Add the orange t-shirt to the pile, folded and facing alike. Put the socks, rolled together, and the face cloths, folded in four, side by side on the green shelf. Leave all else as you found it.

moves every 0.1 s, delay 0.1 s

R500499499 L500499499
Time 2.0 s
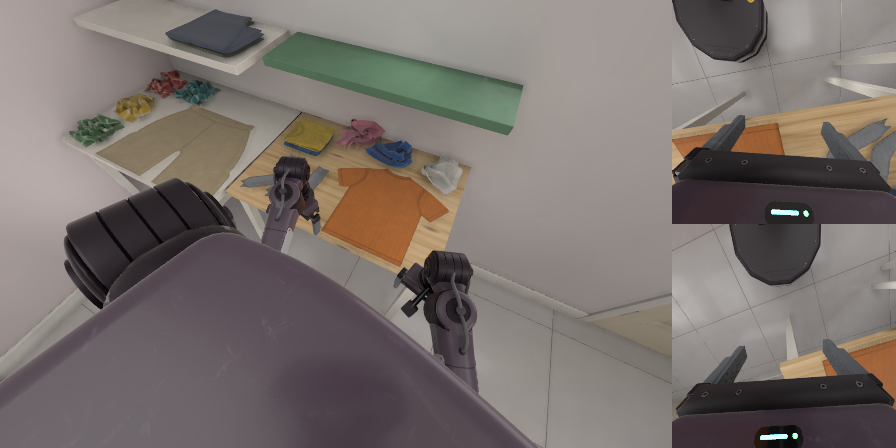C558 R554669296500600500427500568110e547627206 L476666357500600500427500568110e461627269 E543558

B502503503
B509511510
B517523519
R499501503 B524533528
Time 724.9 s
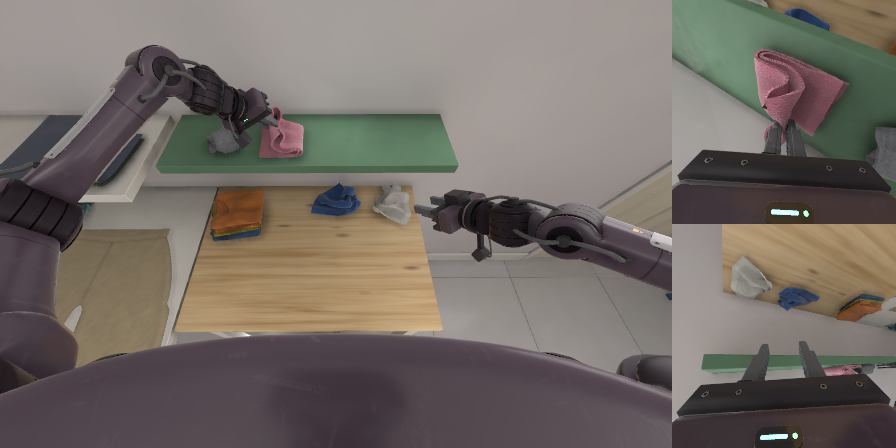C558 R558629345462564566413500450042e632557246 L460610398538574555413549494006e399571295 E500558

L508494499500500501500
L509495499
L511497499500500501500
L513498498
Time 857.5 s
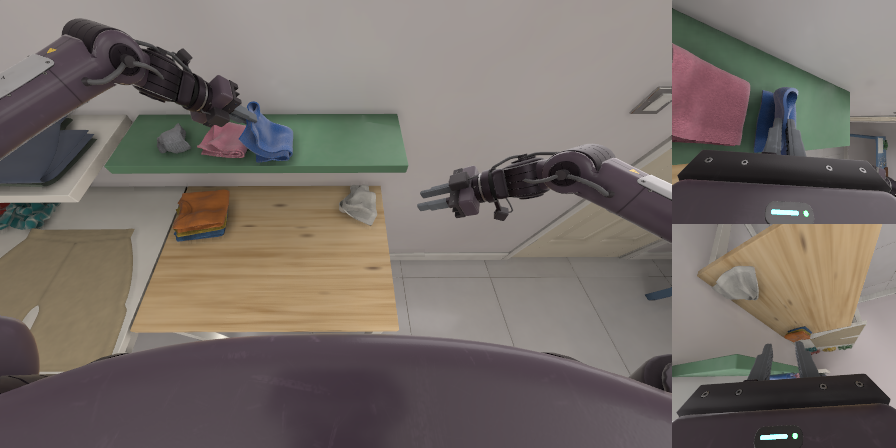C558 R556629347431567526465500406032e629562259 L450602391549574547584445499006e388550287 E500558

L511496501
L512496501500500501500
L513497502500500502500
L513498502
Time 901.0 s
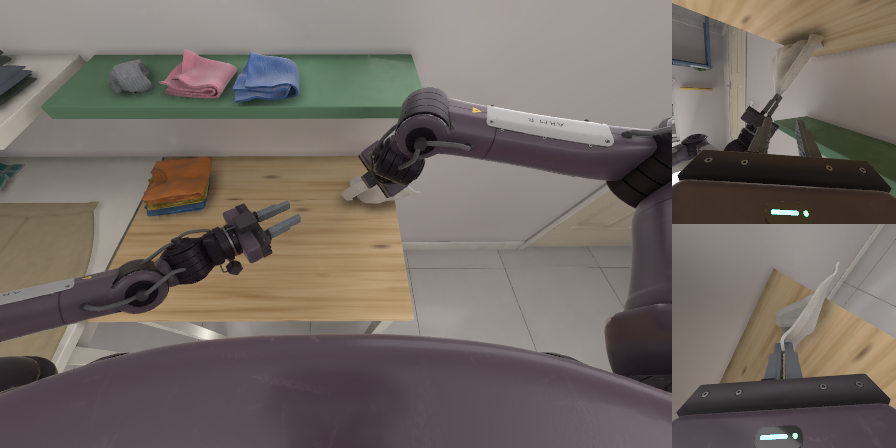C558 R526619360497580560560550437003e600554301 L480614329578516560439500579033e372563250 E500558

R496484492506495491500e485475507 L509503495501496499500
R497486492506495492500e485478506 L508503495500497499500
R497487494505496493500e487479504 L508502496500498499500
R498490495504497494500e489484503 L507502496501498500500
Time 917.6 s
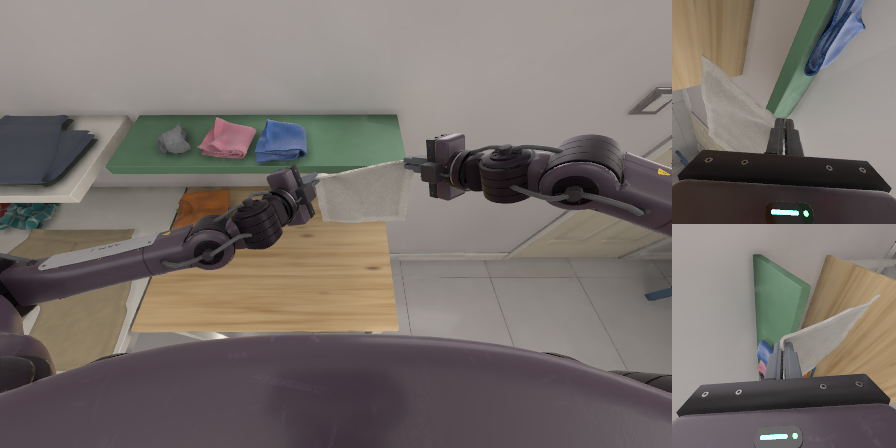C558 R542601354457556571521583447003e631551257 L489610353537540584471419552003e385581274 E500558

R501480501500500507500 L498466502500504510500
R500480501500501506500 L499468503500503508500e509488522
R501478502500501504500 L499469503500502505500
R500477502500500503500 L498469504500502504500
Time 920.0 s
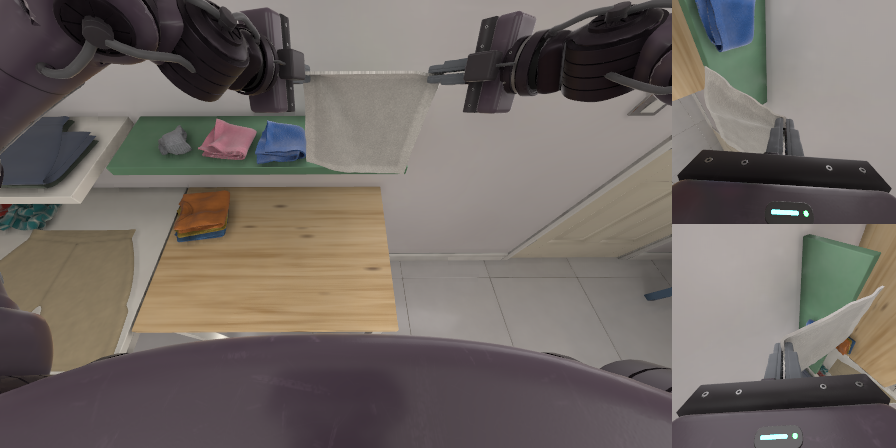C558 R543559362446544572500585447003e630545258 L489559363535550580500415553003e396548295 E500558

hold
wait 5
R500500504 L500501503
R500501509499500500500 L500503508499501500500
R500502513498500500500 L500505512
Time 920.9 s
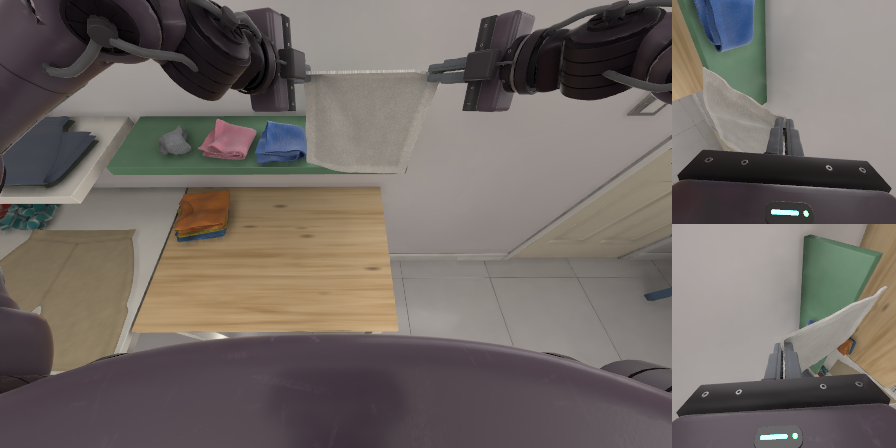C558 R543559364446544572500585447003e630544259 L489560364535550579500415553003e396548296 E500558

R500503515498500500500 L500506513499500500500
R500504515498500500500 L500507514498500501500
R501505515498500500500 L500508514498500501500
R501505516498500500500 L500509514498500500500
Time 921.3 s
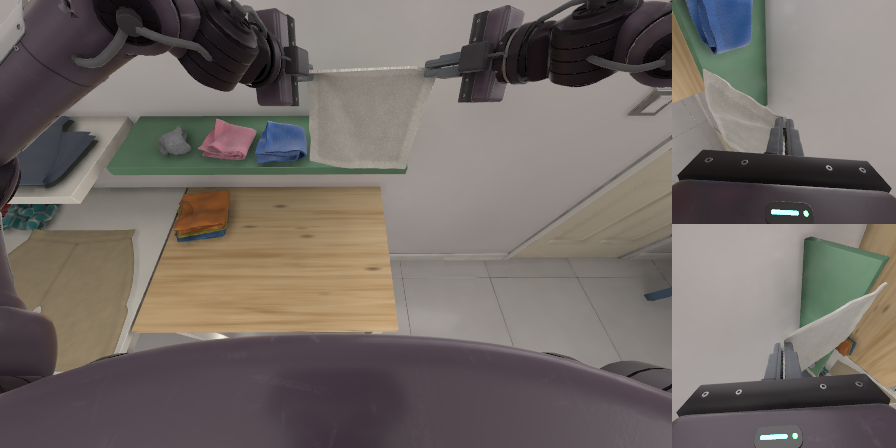C558 R543561371446547570500583444003e628543263 L489563371535553578501417556003e398550297 E500558

R500506518498501500500 L500509515498501500500
R499509519498501500500 L499511517497501500500
R499511519498500500500 L498512518497500500500
R499512520497500500500 L499513518498500500500
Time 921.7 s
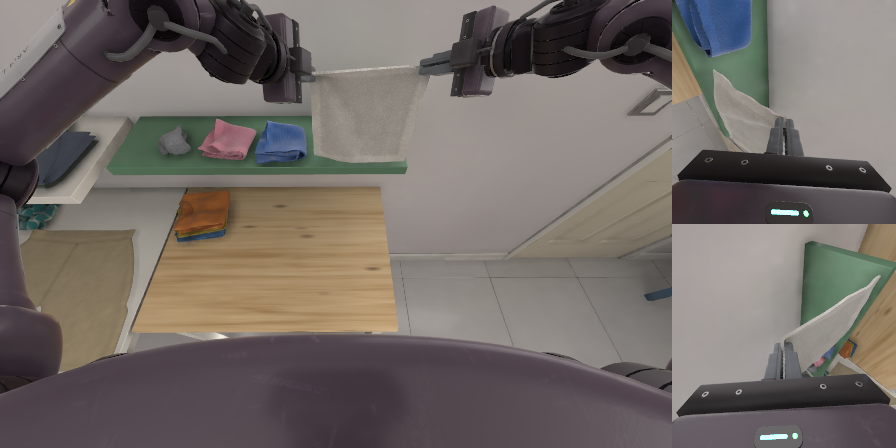C558 R544565380446549568499581441003e625543270 L490568379535556575501419559003e400552299 E500558

R500514520 L499515518498500500500
R500515519498500500500e489498518 L499516518498500500500
R500516518 L499515518
R500515518499501500500 L499516518499500500500
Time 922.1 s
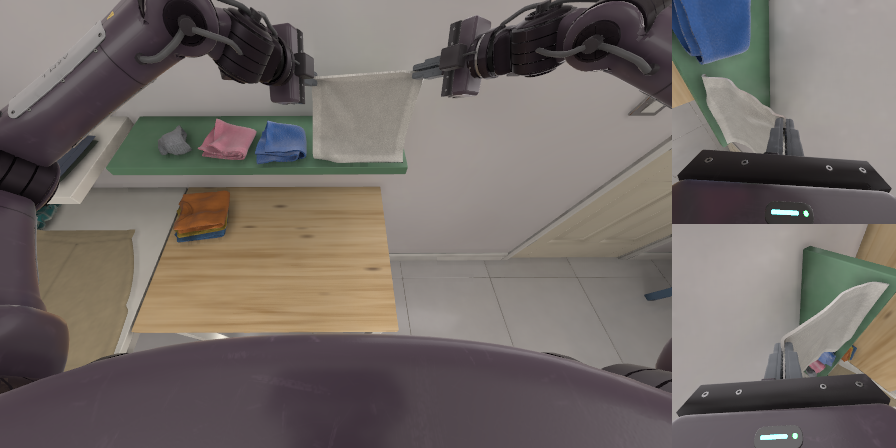C558 R544572389445551566500579438003e621542277 L490575387535558574501421562003e402555300 E500558

R499519517 L499517518
R499519518499500500500 L499517518499500500500
R500519517 L499518517499500500500
R500519517 L499518517499500500500
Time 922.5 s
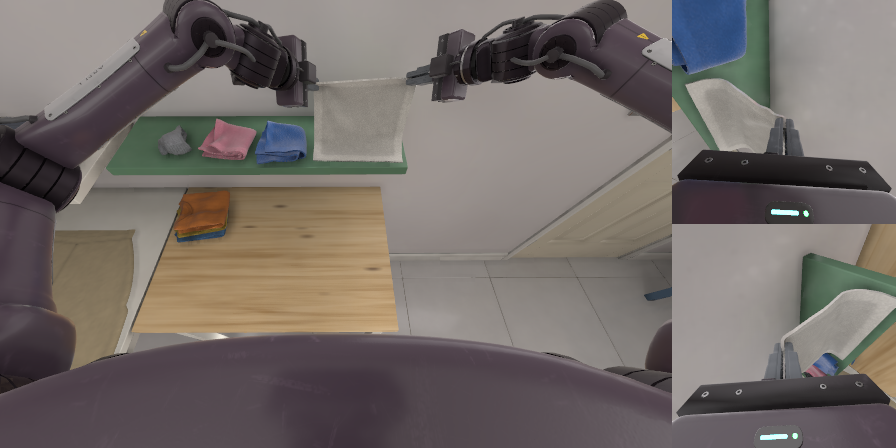C558 R544580398445553565499577437003e617544283 L490583396535559573501422563003e405558302 E500558

R499519516499500500500 L499517517499500500500
R499518516 L499516516
R500518515499501499500 L499517516499500500500e511502506
R500518515 L499517515
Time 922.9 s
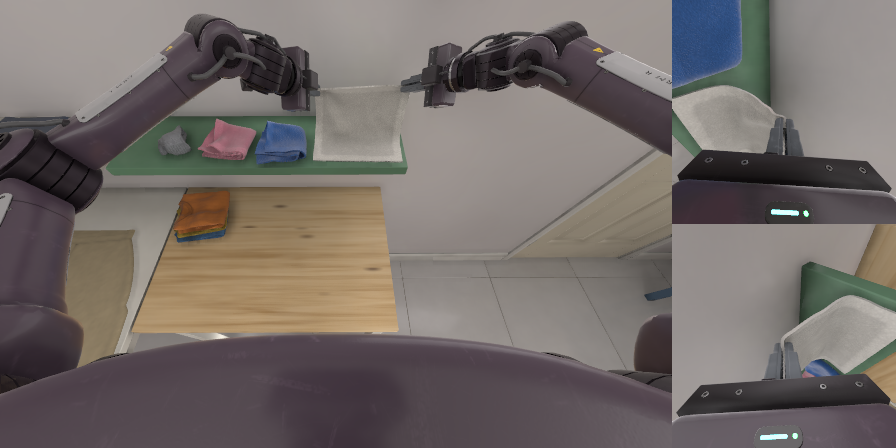C558 R544589405445554564499577436003e612547289 L490591404535560572501423564003e409560304 E500558

R499517515499500500500 L498515515499500500500
R499516513499500500500 L499515513
R500515513 L499515513499500500500
R500514512 L499514512
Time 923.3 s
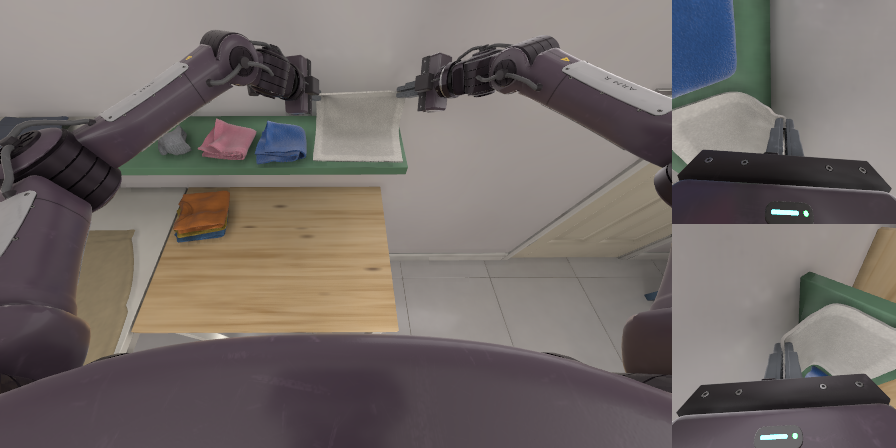C558 R544597412446555564500576434003e607550294 L490599412535561571501424565003e414562306 E500558

R500513511499500500500 L499512511499499500500
R499512509 L499511509
R499510508 L499510508499500500500
R499509507499501500500 L499509507
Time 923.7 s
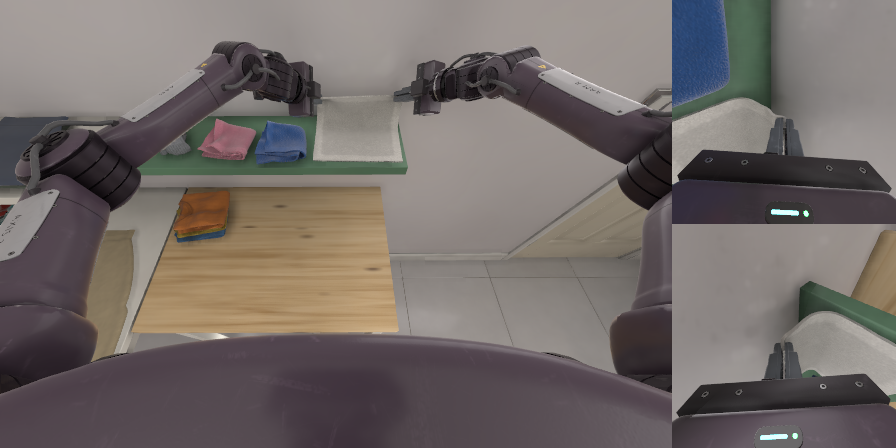C558 R544603418445555563500575434003e601552299 L490605417535562570501425566003e419563307 E500558

R500508506 L499507505
L499504502
R499500499 L499501499
hold
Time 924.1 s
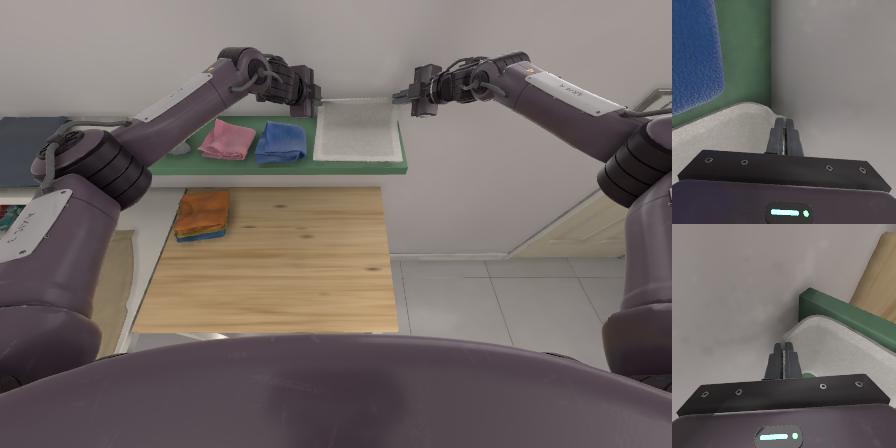C558 R544607421446556563499574433003e598554301 L490608420535563570501425567003e422564308 E500558

hold
hold
hold
R499500498
hold
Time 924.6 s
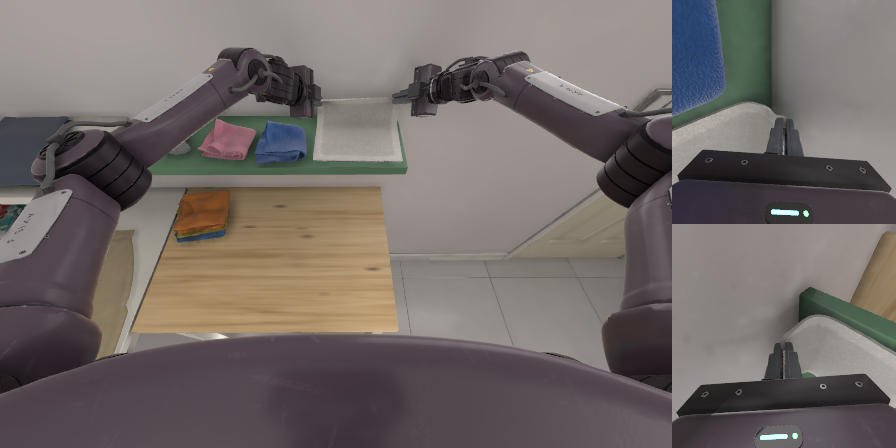C558 R544606421446556563499574433003e597554302 L490608420535563570501425567003e422564309 E500558

hold
hold
R499498493 L499498494499500500500
R499497489e503495499 L499497490499499501500
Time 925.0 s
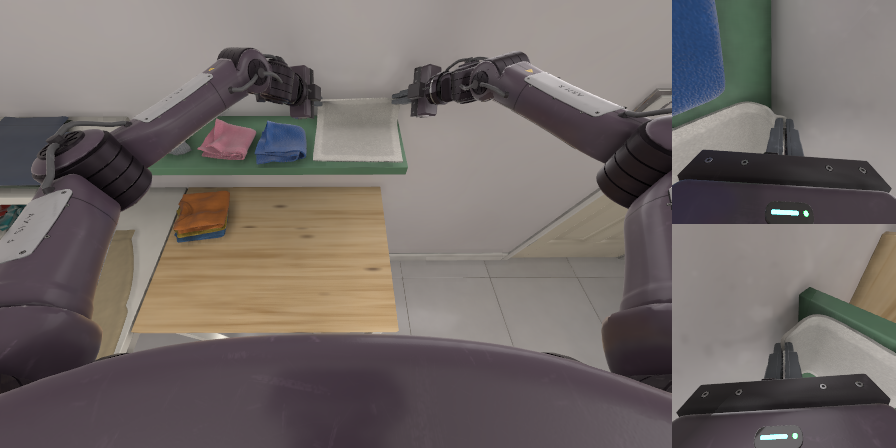C558 R544607420446556563499574433003e597554301 L490607420535563570501425567003e422564308 E500558

R500496486499500499500e504494498 L499496487499498502500
R500495485 L498496486499498502500
R500497483499500500500 L499497485498498502500
R500498483499500500500 L499498484498498502500
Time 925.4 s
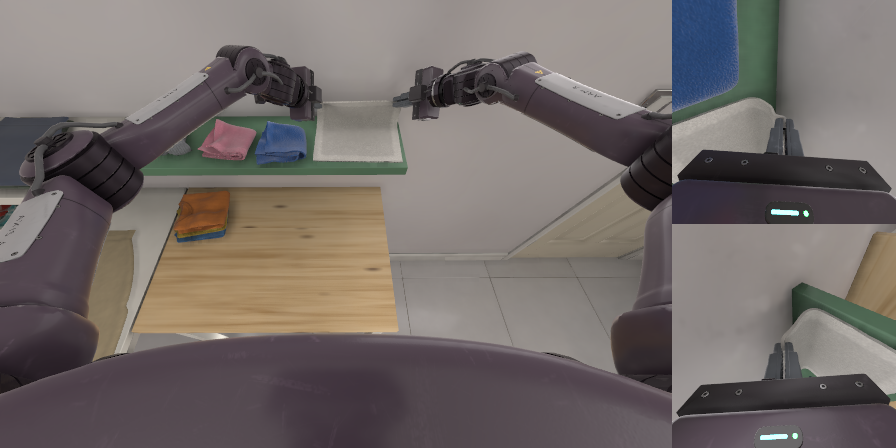C558 R544606415446557562500574432003e602552299 L490606415531565570501426568003e419564308 E500558

R500498482498500500500 L499498484498498502500
R499498482 L499499484498498502500
R499498481499500500500 L499499483498498502500
R500498480499500500500 L499498482498497502500
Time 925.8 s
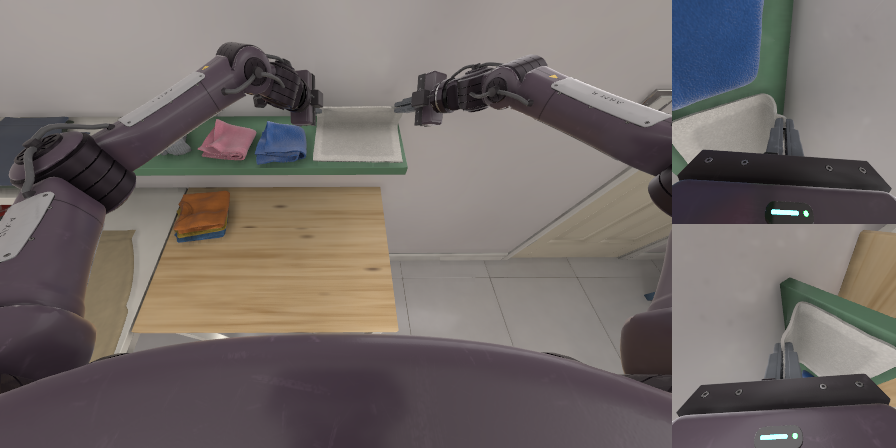C558 R544605408446558561499572431003e607552294 L490606408527567569501428570003e417564307 E500558

R499498480498499500500 L499499482498497502500
R499500480 L499500482
R499503481499500500500 L499503483498500501500
R499507481498500500500 L499507483
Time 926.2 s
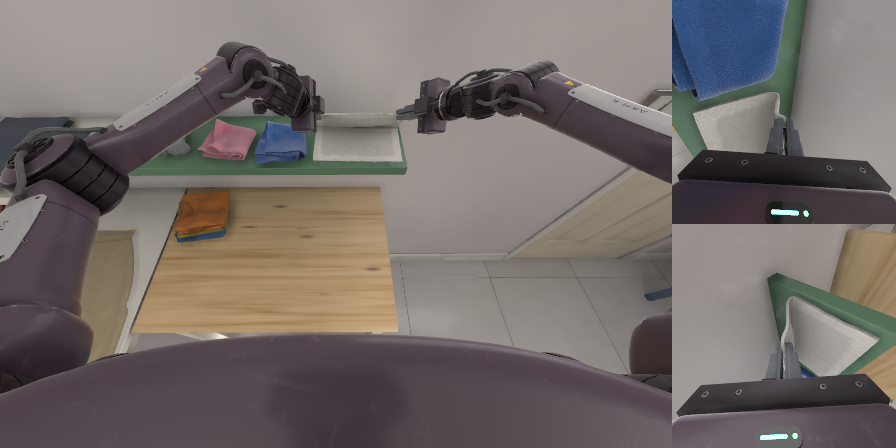C558 R544605400446559560500571429003e612552290 L490606401523569568500430571003e415564306 E500558

R499509482 L499509484498500500500e496502498
R499512482499500499500 L499511485e496502498
R499513483498500499500e502501496 L499511486499500500500
R499512485e502501499 L499511487499500500500
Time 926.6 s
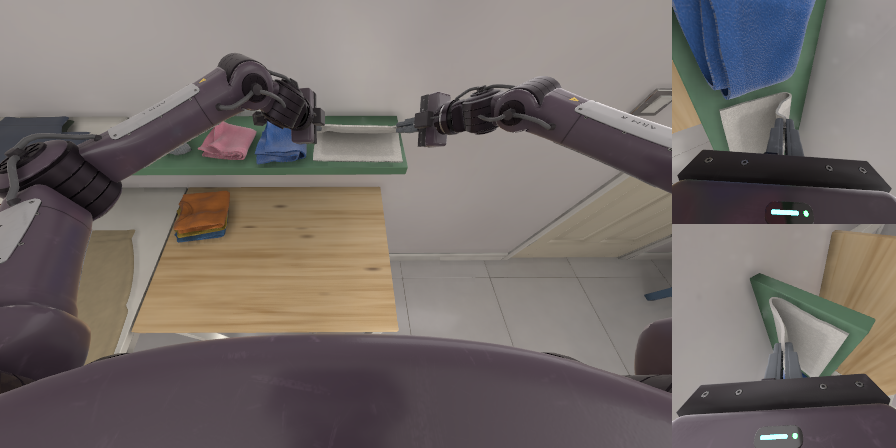C558 R544610392446561558500569428003e616553285 L490610395523571567501431573003e412565305 E500558

R499511487e501503498 L499510488499500500500
R499511488 L499510490
R500510490 L499510491
R500511491 L499510492
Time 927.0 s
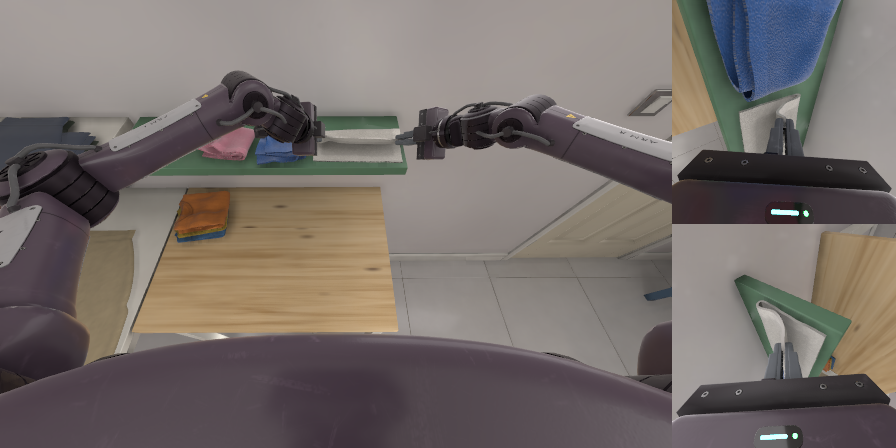C558 R544616387446561558500568427003e618554283 L490616391523572566501432573003e410567303 E500558

R499509493 L499507494
R499507494 L499506495
L499504496
hold
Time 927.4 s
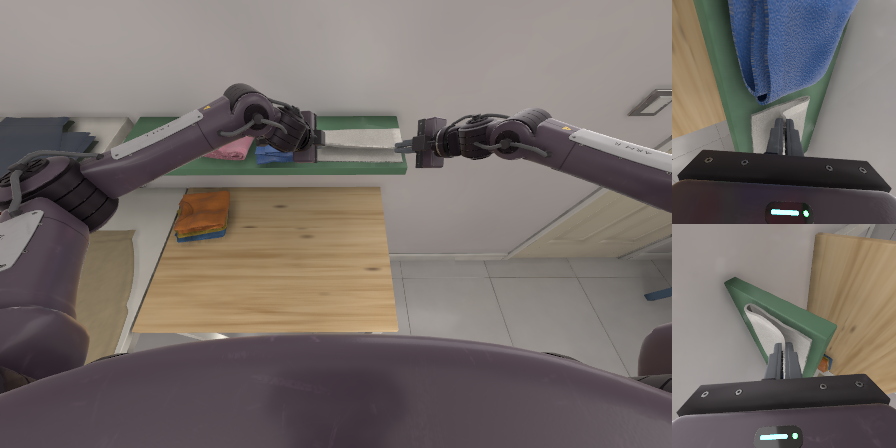C558 R544620385446562557500568427003e619555282 L490619389523572566501432573003e409569302 E500558

hold
hold
R499500497
R499500495 L499500498
R499500493500500501500 L499500497
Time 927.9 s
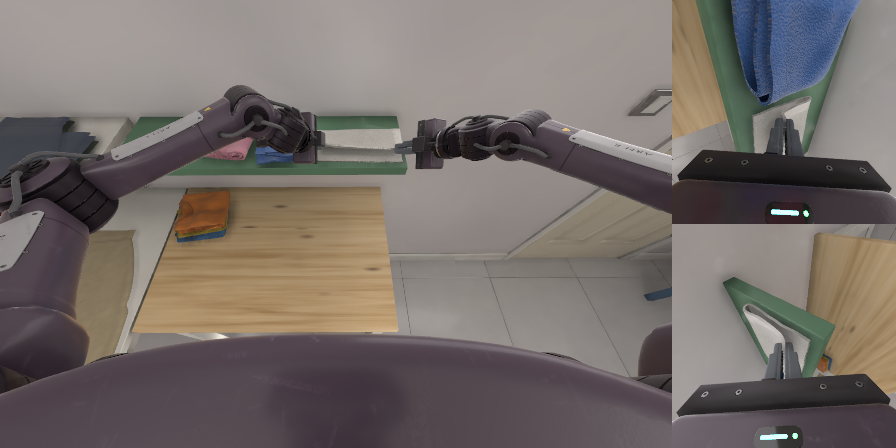C558 R544620384446562558500568427003e619556281 L490619389523572566501432573003e409569302 E500558

R499499493 L498500496
R499499494 L498500496
R499499495500501500511 L499500497500500500511
hold
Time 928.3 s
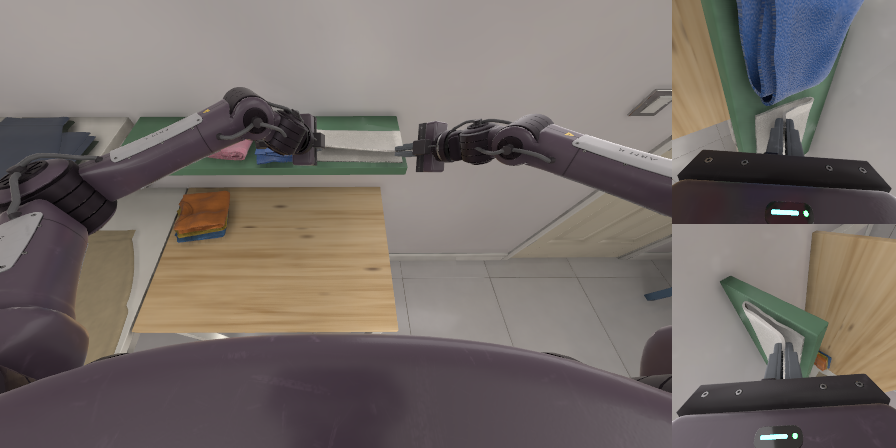C558 R544620382446561558499568427003e620556280 L490620388523571566501432573003e408570302 E500558

R499499498500500500500
hold
hold
hold
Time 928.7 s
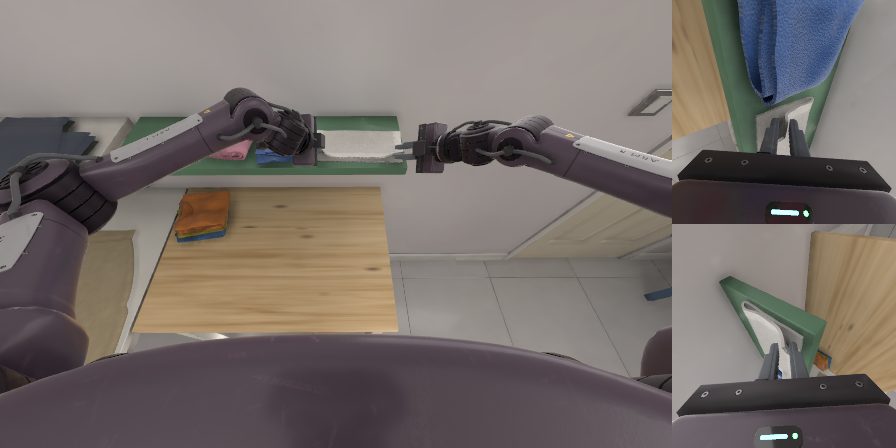C558 R544620382446561558499568427014e620556279 L490620388523572566501432573014e408570301 E500558

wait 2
R499498499 L499498498
hold
R499498498 L499498499
R500498496 L498498497
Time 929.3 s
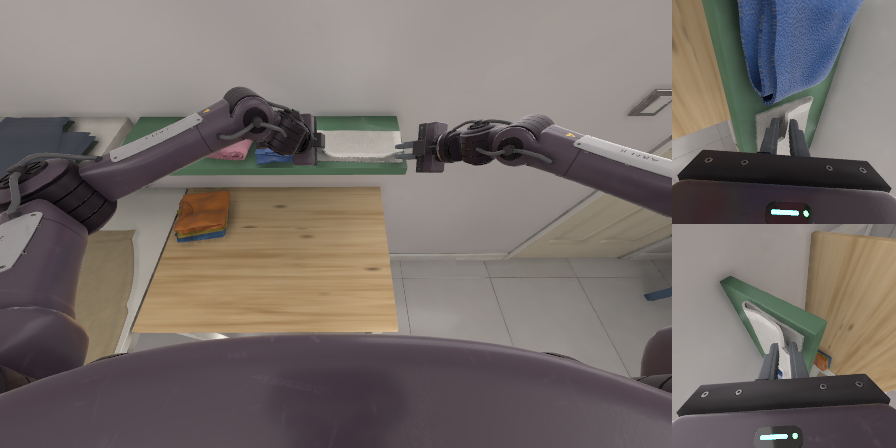C558 R544620382446561558499568427014e620556279 L490620388523572566501432573014e408570301 E500558

R501498494 L498498493
R502499491 L497499490
R503499488 L497499488
R505499486 L497498485
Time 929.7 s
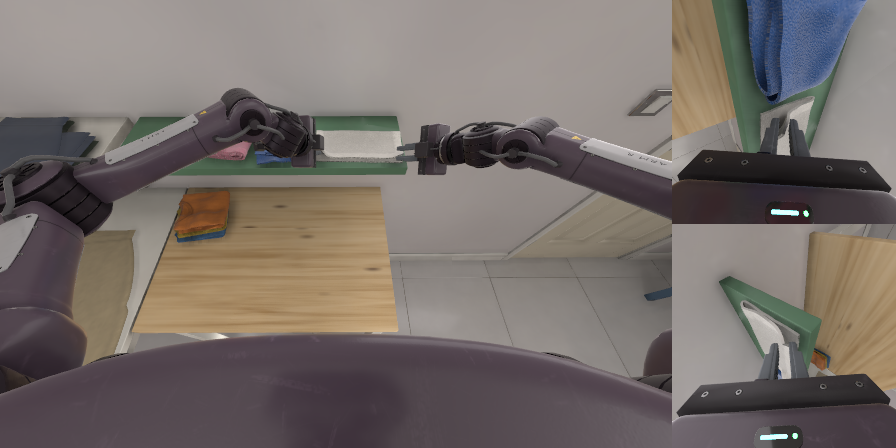C558 R545620379446561558499568427014e621556277 L489619385523572566501432573014e407570301 E500558

R506498485 L497498482
R506497485 L496497480
R505496484 L497495479
R505494483 L497493479
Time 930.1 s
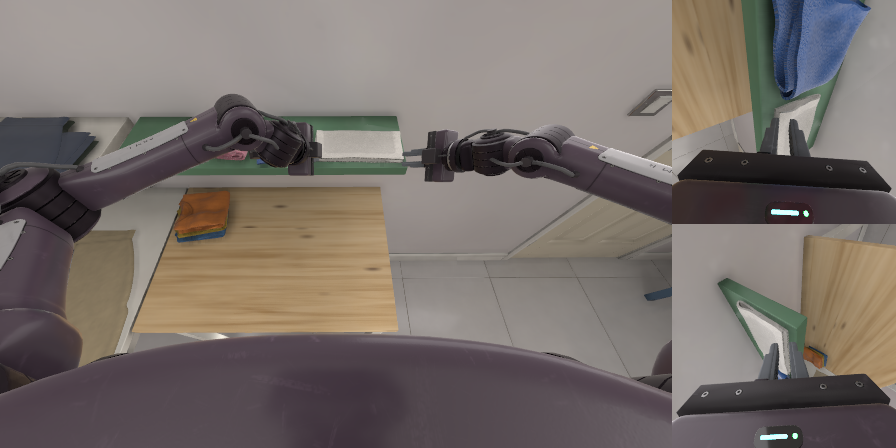C558 R547619373446561558499568427014e625556272 L488618377523572566501432573014e403570298 E500558

R506491483 L498491479
R505489485 L498489481
R503489488 L499489484
R501493493 L499493490
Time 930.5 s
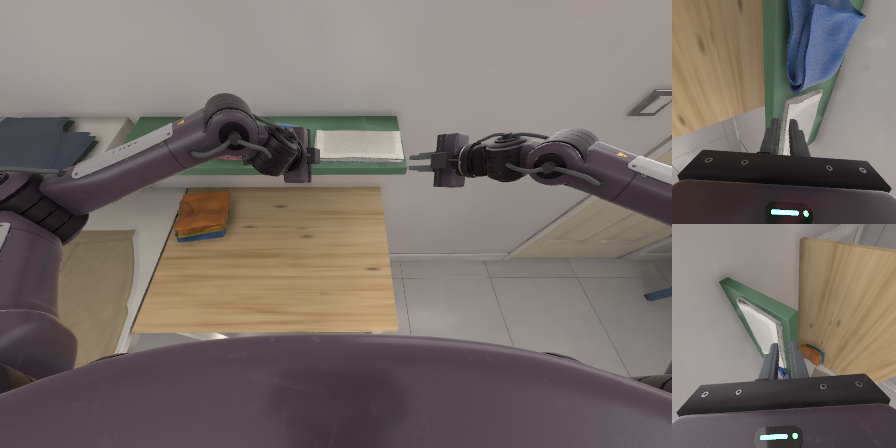C558 R550615367446561558499568427014e628555265 L487614369523571566501432573014e400569297 E500558

L499498496500500500500
hold
R499499499
hold
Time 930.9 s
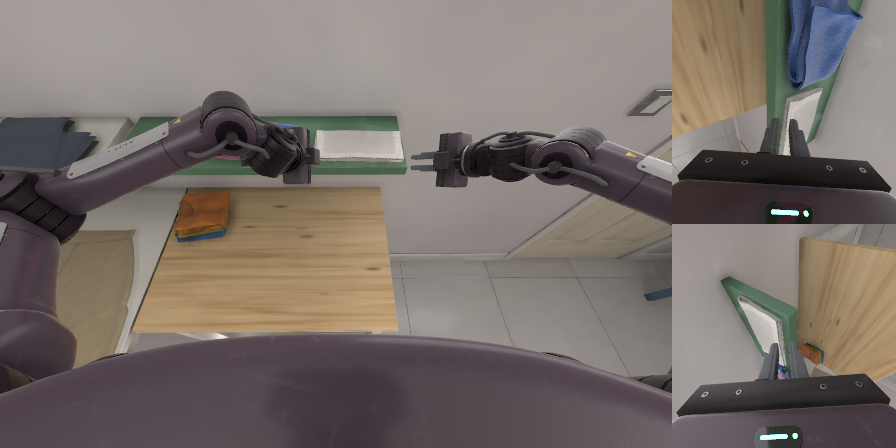C558 R550614366446561558499568427014e628554264 L487614368523571566501432573014e400569296 E500558

hold
hold
L499499498
hold
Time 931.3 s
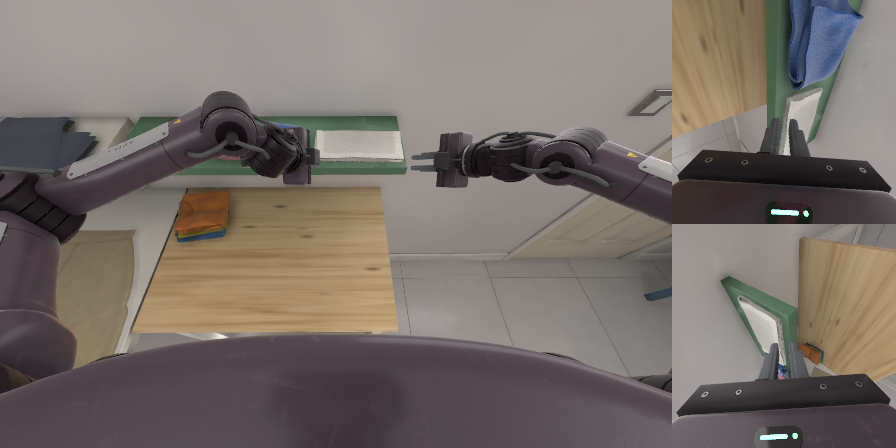C558 R551614366446561558499568427014e628554263 L488613368523571566501432573014e400569296 E500558

R499499499
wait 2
B500504500
B500515500
B501530499
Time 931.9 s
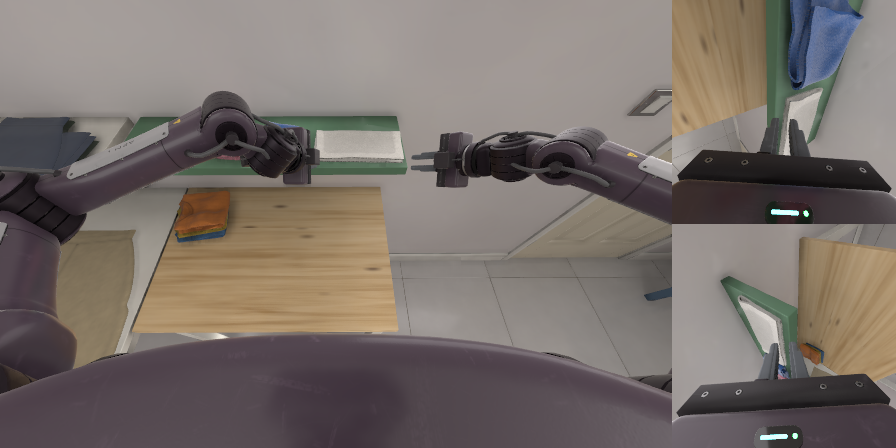C558 R550614366446561558499568427014e628554263 L487614368523571566501432573014e399569296 E500558

B501542499
B501548499
B500546499
L501499498 B500538499
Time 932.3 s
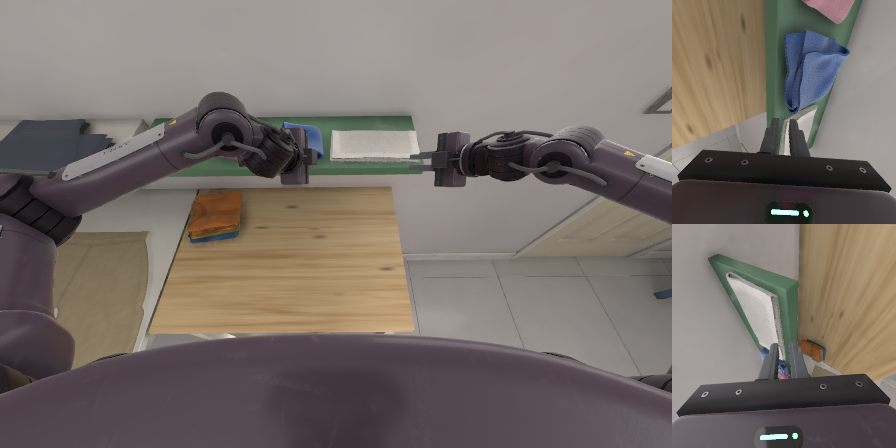C558 R549614366446561558499568427014e627554264 L486614368523572566501432573014e398569295 E500558

B500523499
R511501498
hold
hold
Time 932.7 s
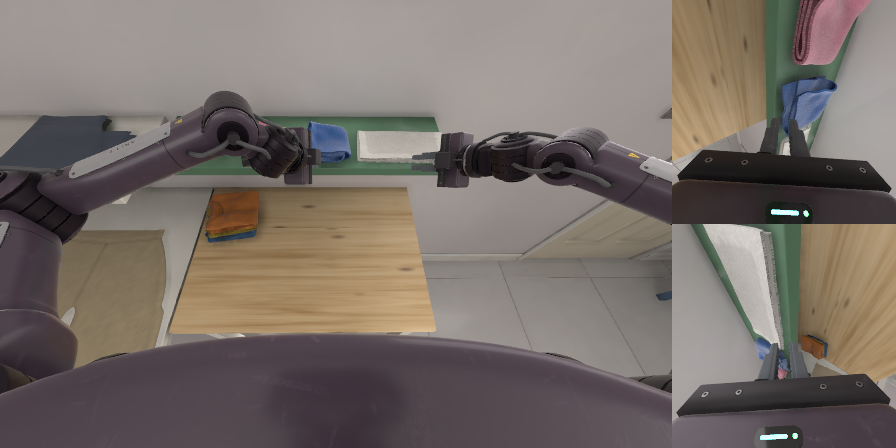C558 R552614366446561558500568427014e633554263 L490614368524571566500432573014e405569297 E500558

hold
hold
hold
hold
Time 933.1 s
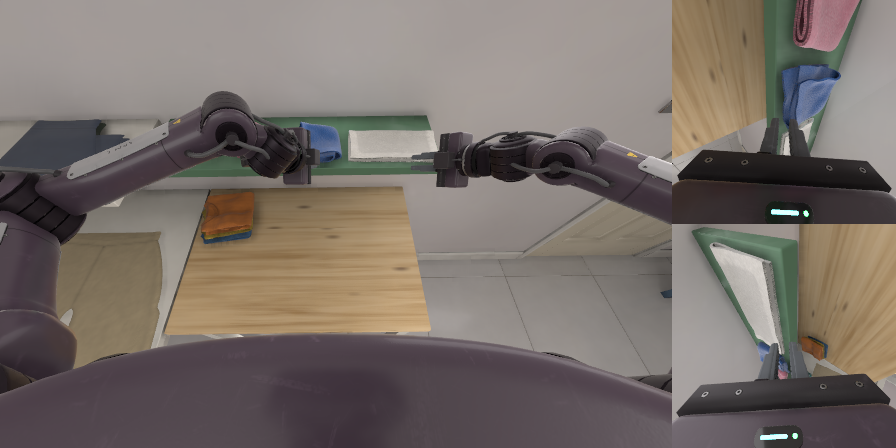C558 R550614366446561558499568427014e626554263 L487614368523572566501432573014e398569296 E500558

hold
hold
hold
R502498500499503501528e499505504 L498498496500500500526
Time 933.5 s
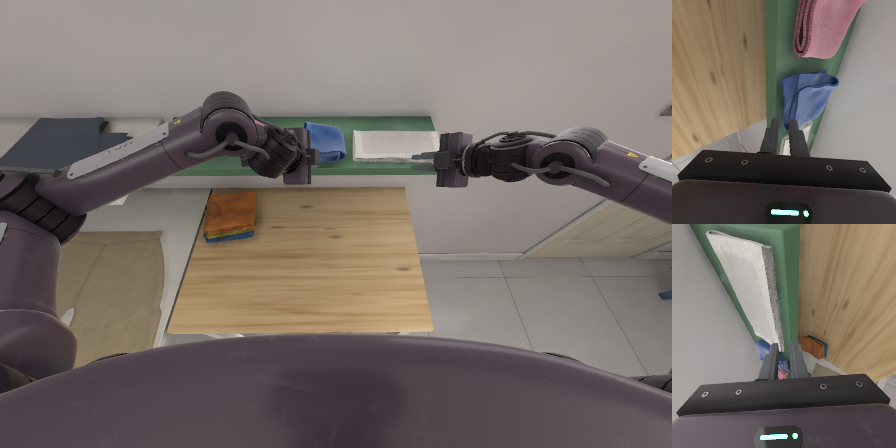C558 R551614366446561558499568427014e629554263 L488614368523571566501432573014e401569296 E500558

R500496501497506502500 L493498492
R500495502496507502500 L490498490
R501495503496508503500 L489496490
R503497504495510503500 L490497489
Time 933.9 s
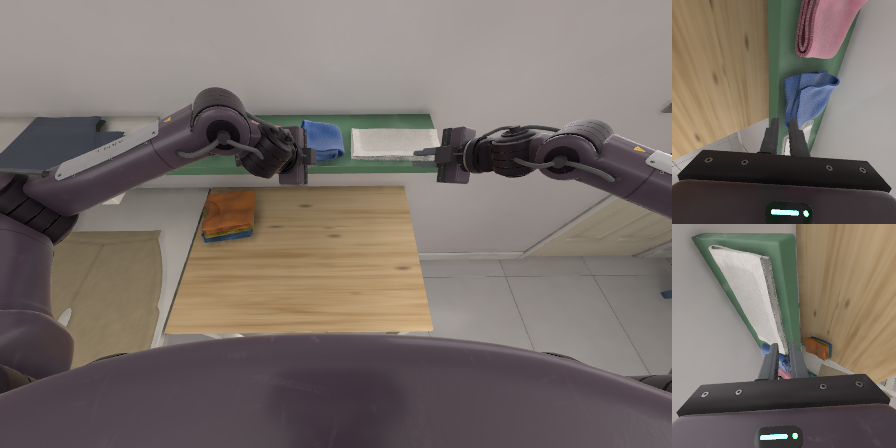C558 R551611367449562559492565425019e628553263 L486611365523571566501432573019e398568295 E500558

R504497504494511503500 L491497488
R505496505494511504500 L489498487
R505497505494511504500 L488498487
R505496505494512504500 L487497486
